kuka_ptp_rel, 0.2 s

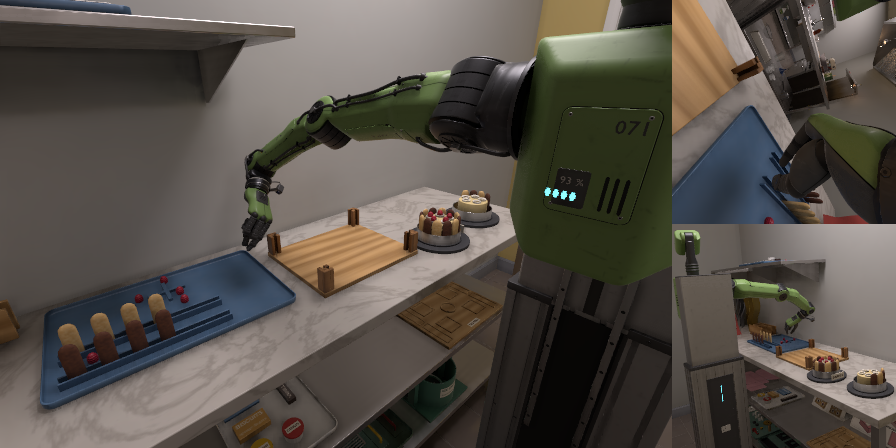R joints -55 83 34 90 0, 215 -663 940, 56 -5 -83, 13 99 2, 6, tips 15 32 124, 15 62 126, 6 43 75, -10 40 66. Torso joints 738. Base. Camera 540 93 1323, -58 -71 -39, -77 64 -3

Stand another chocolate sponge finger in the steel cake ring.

PTP_REL {A1 0.01, A2 0.03, A3 0.06, A4 -0.11, A5 0.05}
GRIP(5.9)
SET_base({forward 56.3, left 1.1, turn_left 2.53})
